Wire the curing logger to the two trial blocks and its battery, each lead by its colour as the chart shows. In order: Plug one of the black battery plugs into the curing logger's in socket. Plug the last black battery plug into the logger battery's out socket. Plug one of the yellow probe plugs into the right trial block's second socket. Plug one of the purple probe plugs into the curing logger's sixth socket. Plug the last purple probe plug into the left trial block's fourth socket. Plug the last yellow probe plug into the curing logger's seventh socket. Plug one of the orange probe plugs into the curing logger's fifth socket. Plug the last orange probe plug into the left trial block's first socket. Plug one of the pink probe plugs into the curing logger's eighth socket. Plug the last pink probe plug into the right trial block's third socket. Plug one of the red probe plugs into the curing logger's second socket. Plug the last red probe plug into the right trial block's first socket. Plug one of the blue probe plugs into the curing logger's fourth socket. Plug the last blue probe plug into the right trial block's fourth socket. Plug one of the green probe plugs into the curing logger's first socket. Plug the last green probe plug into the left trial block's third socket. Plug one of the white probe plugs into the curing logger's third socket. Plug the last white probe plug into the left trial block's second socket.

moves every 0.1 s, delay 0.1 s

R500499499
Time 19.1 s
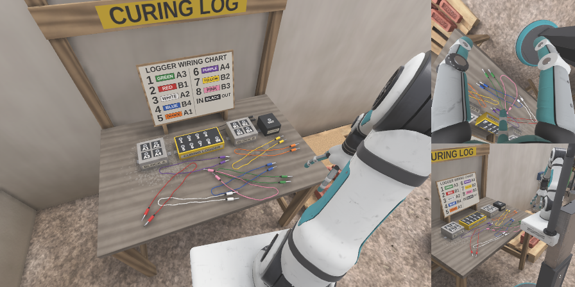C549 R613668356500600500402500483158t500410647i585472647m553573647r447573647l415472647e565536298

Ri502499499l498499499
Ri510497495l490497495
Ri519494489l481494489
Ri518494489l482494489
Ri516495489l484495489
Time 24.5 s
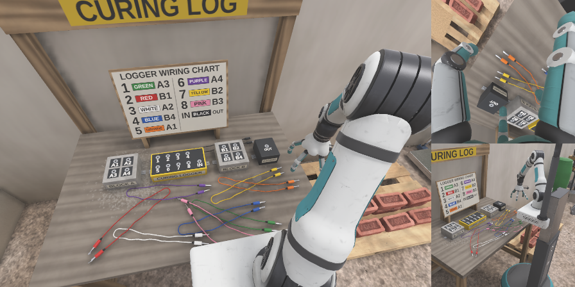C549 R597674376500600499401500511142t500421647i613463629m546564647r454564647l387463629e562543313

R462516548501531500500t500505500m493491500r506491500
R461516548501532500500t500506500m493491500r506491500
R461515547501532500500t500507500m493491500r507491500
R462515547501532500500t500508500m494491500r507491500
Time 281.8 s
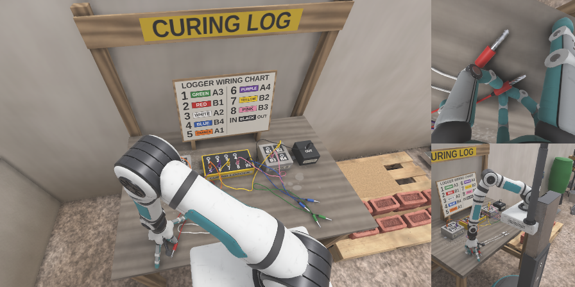C549 R446743320500600500411500545012t500485631i608465633m507511631r492511631l389464631e470582308

R501493499
R501480499
R501468499501507501500i494502505r503496497l506502505
R501460500501518501500i494502504l506502505
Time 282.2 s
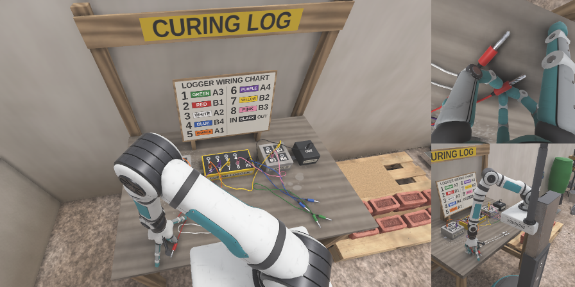C549 R446740320500600500411500545012t500485631i604466637m507511631r492511631l393465634e472578307

R501460501500527500500i497501502l506502504
R501465502499533500500l506502504
R501470505498535499500
R501474509496536498500l505502503
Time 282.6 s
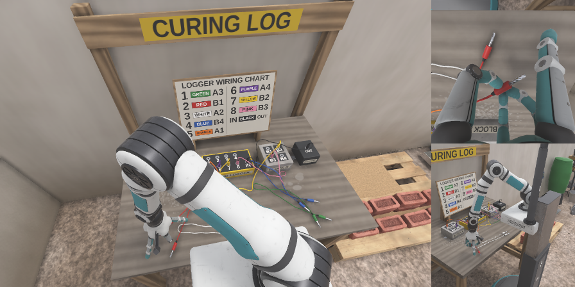C549 R446723321499600500433499574011t500485631i596469642m507511631r493511631l401467640e479565304

R500479514495535497500
R500484518493535496500m497496497l505502503
R500489520492534494500
R501493522492534493500
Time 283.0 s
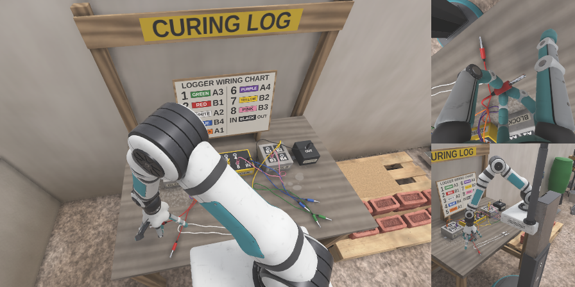C549 R446714326502600492481508598011t500485631i596469642m507511631r493511631l405469643e485560306

R501496523493534492500
R500497523493533491500
R500498523492533490500
R501498524492532488500
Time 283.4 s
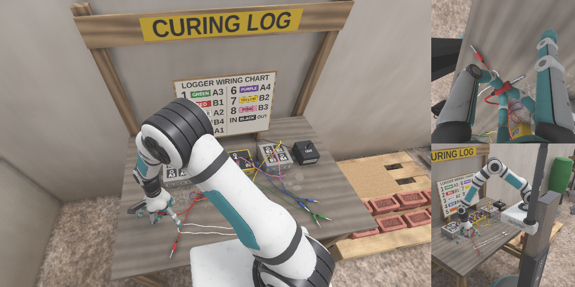C549 R446712336507597478533518593011t500485631i596469642m507511631r493511631l407470644e486565314

R501499524492532487500
R500499525493531486500
R499501528493531484500
R499502530493530483500
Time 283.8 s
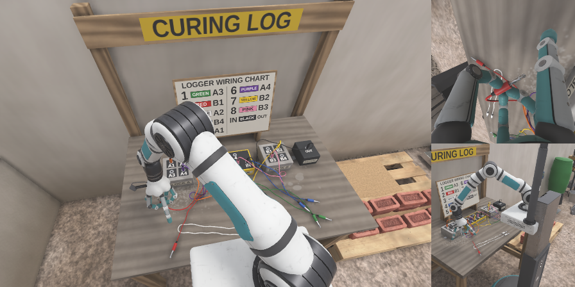C549 R446711346511592462576517563011t500485631i596469642m507511631r493511631l407470644e486575324

R499506532495525485500
R498510533497518488500
R497514528498510493500
R497517522
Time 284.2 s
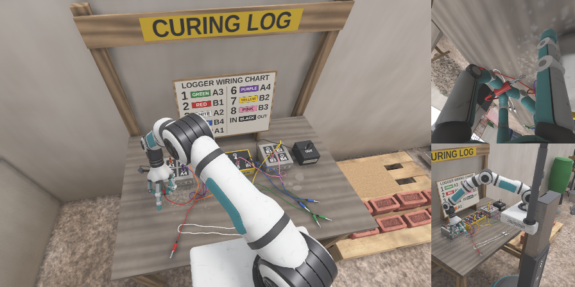C549 R445714360514585450596501530011t500485631i596469642m507511631r493511631l407470644e486592334

R498518515501501500500
R499516508
R499510506502500501500
R499501507504500502500
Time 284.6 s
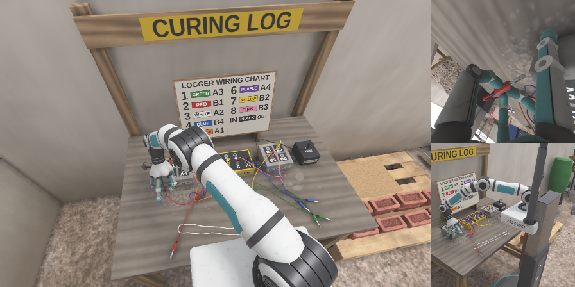C549 R443722367515585449597499526011t500485631i596469642m507511631r493511631l407470644e486606337

R499494508507500502500
R499490507511500503500
R499490506514500504500
R499491506516500504500
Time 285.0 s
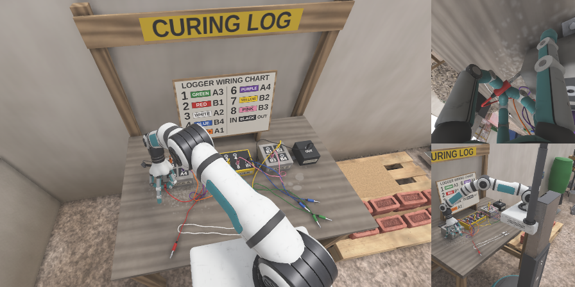C549 R442721371512590458597499526011t500485631i597469642m507511631r493511631l407470644e486601336

R499492506516500504500
R499492506515499505500
R499494506514500504500
R499495505511500503500
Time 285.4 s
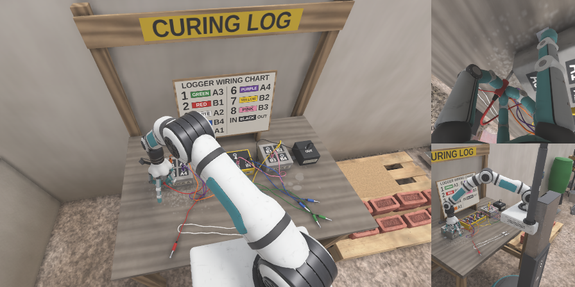C549 R441718375506598479597499526010t500486631i597469642m507510631r493511631l407470644e487587332

R500490503507500502500
R501481500
R501470498500499500500
R502461498500497499500
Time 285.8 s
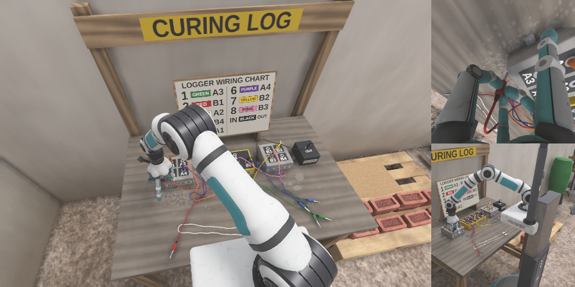C549 R441715377503600491597499526009t500486631i597469642m506508630r493511631l407470644e488579329

R509459503500495499500t500504498m499500500r501497499l501500500
R520462509499493499500
R532473518499492499500l502500500
R541488525499492499500r502496497l503501501
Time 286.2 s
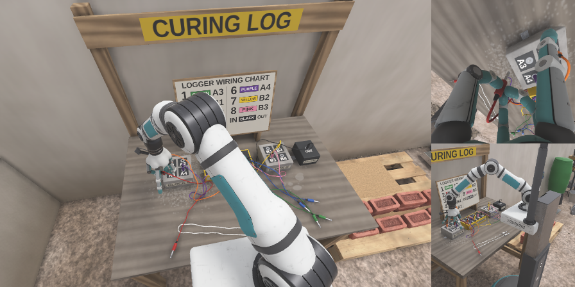C549 R445697379505599491595499533009t500486632i597469642m506508630r492511632l408470644e493569326

R546497528498491499500t500504497m499498499r502495497
R547499528498490499500m499499499
R546499528499490499500
R546499528499490499500t500505496m498499499r503495496
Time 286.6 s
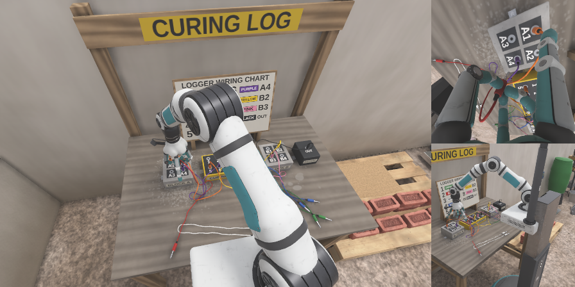C549 R461695389507599489590499544009t500486632i597469642m506508630r492511632l411471645e502567331

R546499528499490498500t500506496m498498499
R546499527499490498500t500505496
R546499528499490499500t500504497m499499500r503496497
R547499528499490499500
